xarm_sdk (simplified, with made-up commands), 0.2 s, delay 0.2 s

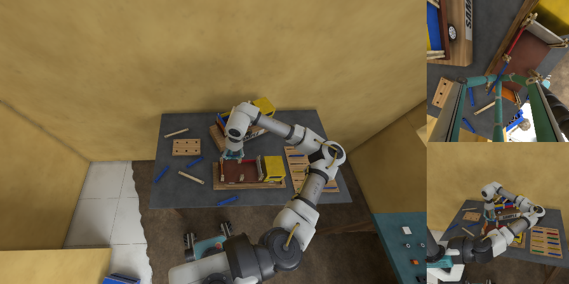R 467 -217 958, 2 -1 -100, -97 24 -3, 1, tips 0 -8 199, 5 4 198, -4 4 199. Base. Camera 102 -26 1815, 48 -13 -87, -26 -97 0
arm.set_servo_cartesian([467.1, -217.2, 957.7, -178.5, -0.2, -103.7])
arm.set_gripper_position(3)
arm.move_thumb(0.0, -7.9, 199.3)
arm.move_index(5.2, 3.9, 198.5)
arm.move_middle(-4.2, 3.9, 199.0)
base.move(0.0, 0.0, 0.0)

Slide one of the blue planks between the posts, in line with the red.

arm.set_servo_cartesian([466.9, -216.6, 947.3, -178.5, -0.2, -103.7])
arm.set_gripper_position(0)
arm.move_thumb(-1.0, 5.0, 194.3)
arm.move_index(-2.9, -5.0, 194.4)
arm.move_middle(5.0, -6.7, 194.1)
base.move(0.0, 0.1, 0.0)
